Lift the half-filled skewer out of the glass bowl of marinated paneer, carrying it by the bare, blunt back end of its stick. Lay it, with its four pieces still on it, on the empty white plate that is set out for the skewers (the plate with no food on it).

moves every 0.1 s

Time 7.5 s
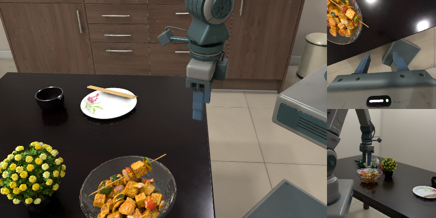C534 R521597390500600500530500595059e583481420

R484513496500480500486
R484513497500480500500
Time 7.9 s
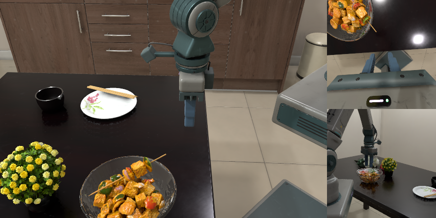C534 R515603389500600500501500600033e575486420

R485514496500480500491
R485514496500480501500
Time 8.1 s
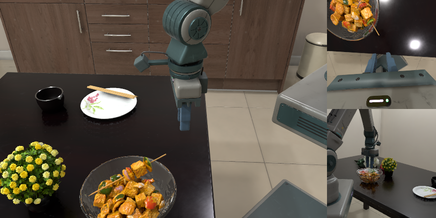C534 R512606388500600500487500599024e571489420

R485514496500480501496
R486515497500480500500
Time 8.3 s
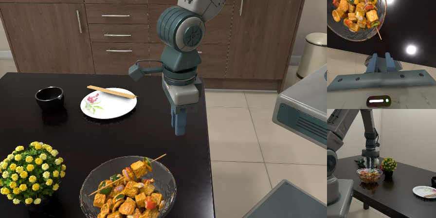C534 R508609387500600500473500596020e568492421

R486516497500480500500
R486517497500481500500
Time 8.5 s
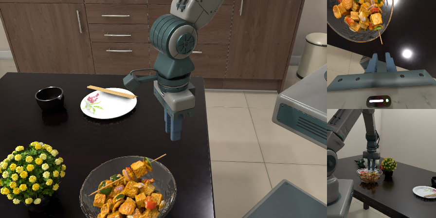C534 R506612386500600500459500591020e564495421

R487518497500484500500
R488518497500489500500
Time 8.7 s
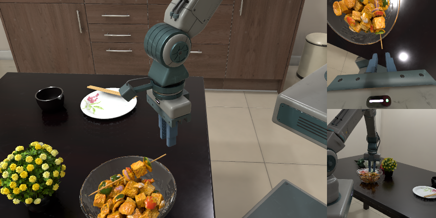C534 R503616386500600500449500586020e560499421

R490516498
R494510499
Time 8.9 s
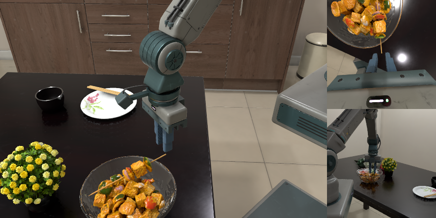C534 R501619385500600500447500585020e558502421

R498504500
hold
hold
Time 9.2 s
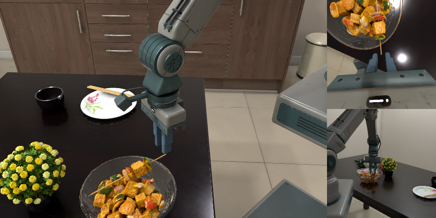C534 R501620385500600500448500585020e557503421

R500501500
R501506500
